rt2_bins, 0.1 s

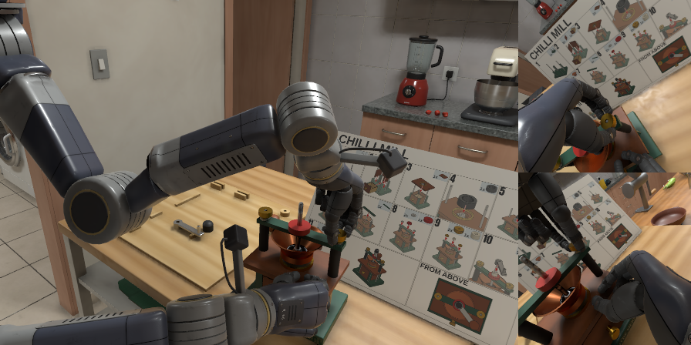R 512 -36 988, 44 80 -41, 88 -48 1, 0, tips 19 34 124, 17 55 124, 6 44 73, -10 40 64, -21 40 58. L 571 -31 1064, 0 -1 -100, -82 -57 1, 19, tips 14 -29 124, 23 -63 125, 6 -63 124, -10 -40 63, -21 -39 57. Base. Camera 270 -473 1392, 31 86 -40, 94 -33 3

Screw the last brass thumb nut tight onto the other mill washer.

0 128 128 128 128 128 128 246 128 128 128 128 128 128 128 128 128 128 128 128 128 128 128 127 128 128 128 128 86 247 128 128 128 128 129 128 128 128 128 128 128 127 128 128 128 128 128 128
